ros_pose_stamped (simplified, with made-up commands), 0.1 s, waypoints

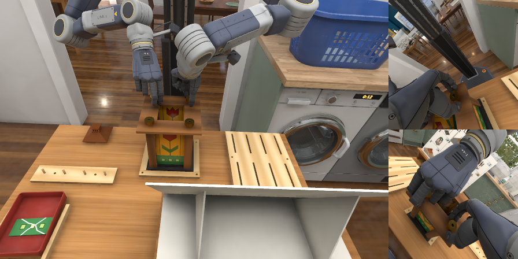R 394 -52 187, 0 0 -100, 95 32 0, 30, tips 14 24 124, 24 69 125, 6 70 125, -10 40 64, -22 39 58. L 393 58 187, 0 0 -100, 99 15 0, 31, tips 15 -24 124, 24 -70 125, 6 -70 125, -10 -40 65, -21 -39 59. Base. Camera 973 46 577, -74 4 -67, 0 100 6
right_pose: {position: {x: 0.3935, y: -0.0520, z: 0.1866}, orientation: {x: 0.581, y: 0.814, z: -0.001, w: 0.002}}
right_gripper: {position: 0.0304}
right_thumb: {thumb_x: 0.0143, thumb_y: 0.0239, thumb_z: 0.1237}
right_index: {index_x: 0.0240, index_y: 0.0692, index_z: 0.1249}
right_middle: {middle_x: 0.0062, middle_y: 0.0696, middle_z: 0.1249}
right_ring: {ring_x: -0.0097, ring_y: 0.0402, ring_z: 0.0638}
right_little: {little_x: -0.0216, little_y: 0.0391, little_z: 0.0575}
left_pose: {position: {x: 0.3929, y: 0.0580, z: 0.1873}, orientation: {x: -0.651, y: -0.759, z: -0.002, w: 0.001}}
left_gripper: {position: 0.0308}
left_thumb: {thumb_x: 0.0152, thumb_y: -0.0241, thumb_z: 0.1240}
left_index: {index_x: 0.0241, index_y: -0.0697, index_z: 0.1252}
left_middle: {middle_x: 0.0058, middle_y: -0.0701, middle_z: 0.1249}
left_ring: {ring_x: -0.0096, ring_y: -0.0397, ring_z: 0.0654}
left_little: {little_x: -0.0215, little_y: -0.0392, little_z: 0.0586}
base: {forward: 0.0000, left: 0.0000, turn_left: 0.000}

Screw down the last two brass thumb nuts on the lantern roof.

right_pose: {position: {x: 0.3917, y: -0.0523, z: 0.1857}, orientation: {x: 0.206, y: 0.979, z: -0.001, w: -0.001}}
right_gripper: {position: 0.0298}
right_thumb: {thumb_x: 0.0153, thumb_y: 0.0240, thumb_z: 0.1247}
right_index: {index_x: 0.0240, index_y: 0.0686, index_z: 0.1249}
right_middle: {middle_x: 0.0062, middle_y: 0.0692, middle_z: 0.1249}
right_ring: {ring_x: -0.0097, ring_y: 0.0402, ring_z: 0.0661}
right_little: {little_x: -0.0215, little_y: 0.0394, little_z: 0.0582}
left_pose: {position: {x: 0.3928, y: 0.0580, z: 0.1880}, orientation: {x: -0.293, y: -0.956, z: -0.002, w: 0.000}}
left_gripper: {position: 0.0305}
left_thumb: {thumb_x: 0.0152, thumb_y: -0.0246, thumb_z: 0.1241}
left_index: {index_x: 0.0241, index_y: -0.0693, index_z: 0.1251}
left_middle: {middle_x: 0.0058, middle_y: -0.0688, middle_z: 0.1249}
left_ring: {ring_x: -0.0096, ring_y: -0.0403, ring_z: 0.0658}
left_little: {little_x: -0.0209, little_y: -0.0387, little_z: 0.0597}
base: {forward: 0.0005, left: 0.0008, turn_left: 0.000}
